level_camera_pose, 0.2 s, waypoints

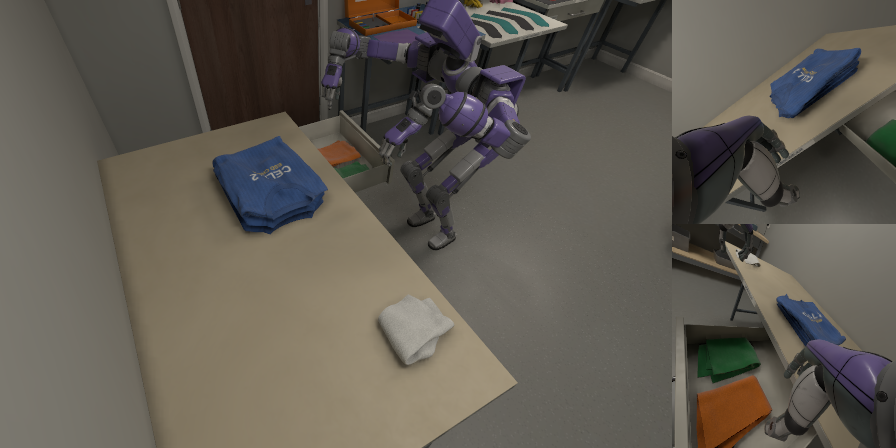R 4 795 1429, 1 100 0, -36 0 -93, 43, tips 15 7 124, 15 86 126, 6 43 74, -10 41 66. L 199 764 1027, 0 100 0, 87 0 49, 42, tips 15 -18 124, 21 -75 126, 4 -76 125, -13 -76 122. Base. Camera 1697, 1 73 69, 100 -2 0
R501699607501600500464500407043t500500500i500500500m500500500r500500500 L550691507500600500587500549042t500500500i500500500m500500500r500500500 B500500500

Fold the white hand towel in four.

R500696607500600500451500413047t500497500i500503500m500500499
